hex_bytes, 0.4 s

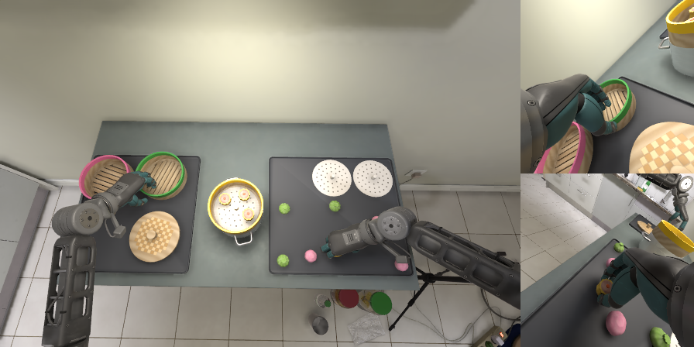R 232 791 53, 2 99 -10, -98 0 -17, 27, tips 15 23 124, 24 65 126, 6 66 126, -10 40 64. L -346 732 221, 5 99 13, -35 14 -93, 34, tips 15 -22 124, 21 -71 125, 4 -71 125, -12 -72 122. Base. Head 0 69. Camera 817, 0 93 36, 100 0 0

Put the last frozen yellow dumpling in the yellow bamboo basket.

7F58BA5467F37FF888E077FF8167F77FD7EC7F88007E47FA8008017D8800800800800800800A58800800800800800800800800800800800800800800800800800
